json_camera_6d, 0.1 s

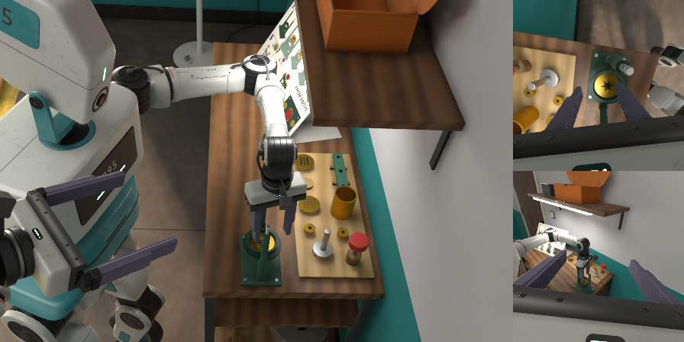R -165 58 778, 72 -24 65, 62 64 -45, 128. L 36 144 1288, -4 71 70, -94 20 -26, 67. Base. Camera 1154, 7 -68 -73
{"right": {"position": [-0.165, 0.058, 0.778], "rotation": [0.316, -0.727, -0.609, 0.620, 0.645, -0.448], "gripper": 0.128}, "left": {"position": [0.036, 0.144, 1.288], "rotation": [0.325, 0.674, -0.663, -0.945, 0.203, -0.257], "gripper": 0.067}, "base": [0.000, 0.000, 0.000]}

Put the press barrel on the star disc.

{"right": {"position": [-0.165, 0.058, 0.778], "rotation": [0.316, -0.727, -0.609, 0.620, 0.645, -0.448], "gripper": 0.128}, "left": {"position": [0.077, 0.129, 1.291], "rotation": [0.414, 0.567, -0.712, -0.909, 0.289, -0.299], "gripper": 0.082}, "base": [0.000, 0.000, 0.000]}
